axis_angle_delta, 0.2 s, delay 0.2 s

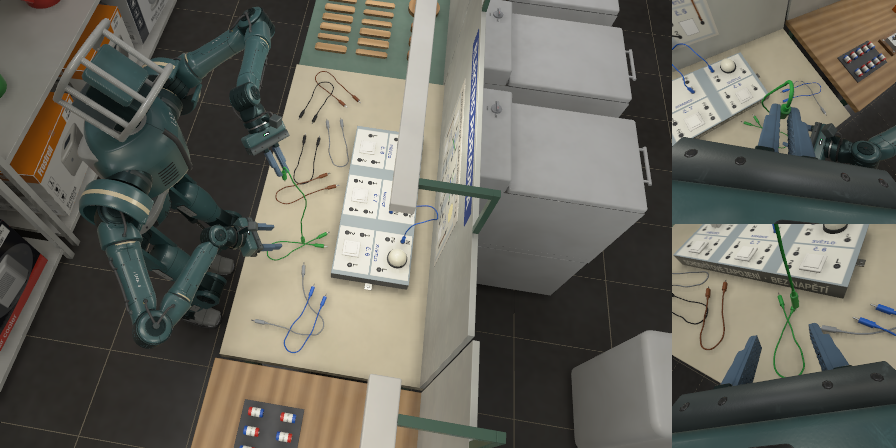R 419 -102 137, 67 43 -60, 54 -84 0, 60. L 448 -37 418, 52 -50 -70, -69 -72 0, 11. Base. Camera 683 -779 1572, -5 47 -88, 99 17 3

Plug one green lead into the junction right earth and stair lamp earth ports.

left position: 0.0 0.0 0.0; rotation: 0.45 0.36 -0.82 0.1; gripper: 0.0
base: 0.0 0.0 0.0
